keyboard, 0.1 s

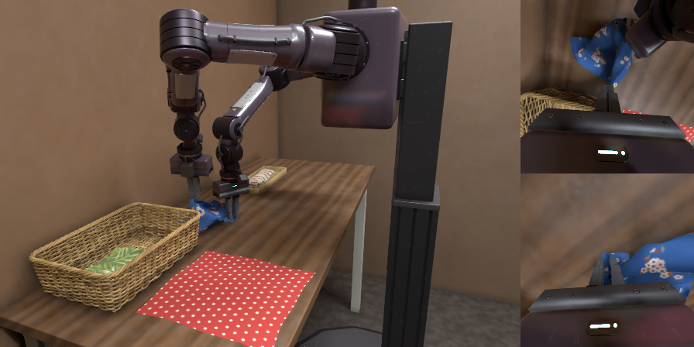R -103 476 1131, 0 100 0, -83 0 -57, 11. L -200 367 1034, 1 99 15, 98 3 -22, 0. Base. Camera 489, -1 29 96, 100 3 0

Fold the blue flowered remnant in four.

R> a1 s1 x3 L> x1
